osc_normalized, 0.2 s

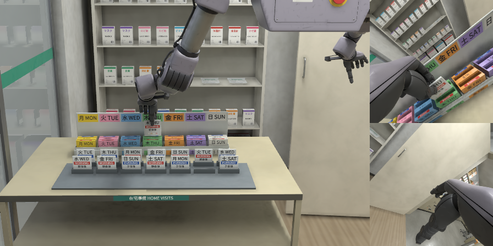R 768 -443 308, 25 -39 -89, 82 -40 41, 96, tips 15 -12 123, 26 105 124, 5 106 125, -16 106 122, -40 102 103. L 551 455 145, 11 0 -99, -99 1 -11, 0, tips 15 -39 124, 21 -54 125, 5 -53 125, -12 -43 55, -28 -40 51. Base. Camera -1249 340 700, 95 -1 -30, -1 -100 0

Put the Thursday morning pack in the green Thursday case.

[0.000, 0.000, 0.000, 0.000, 0.000, 0.000, -1.00, 0.000, 0.000, 0.000, 0.000, 0.000, 0.000, 0.000, 0.000, 0.000, 0.000, 0.000, 0.000, 0.000, 0.000, 0.000, 0.002, 0.001, -0.013, 0.007, 0.014, -0.007, 1.00, 0.000, 0.000, 0.000, 0.000, 0.000, 0.000, 0.000, 0.000, 0.000, 0.000, 0.000, 0.000, 0.000, 0.000, 0.000, 0.000, 0.000, 0.000]
